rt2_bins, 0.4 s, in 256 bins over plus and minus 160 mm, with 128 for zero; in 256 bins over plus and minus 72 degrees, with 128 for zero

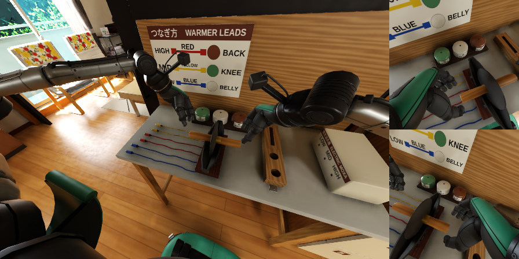R 456 6 162, -12 36 -93, 99 7 -10, 50, tips 15 14 124, 21 79 125, 4 79 125, -13 80 122, -27 81 109. L 461 209 156, -34 -42 -84, -92 -6 40, 49, tips 15 -15 125, 21 -79 126, 4 -79 125, -12 -79 122, -27 -82 110. Base. Camera 141 33 465, 64 30 -71, 38 -92 -5

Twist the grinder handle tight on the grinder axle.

0 118 106 149 128 128 128 120 128 128 128 128 128 128 128 128 128 128 128 128 128 128 128 122 150 148 128 128 128 124 128 128 128 128 128 128 128 128 128 128 128 128 128 128 128 128 128 128
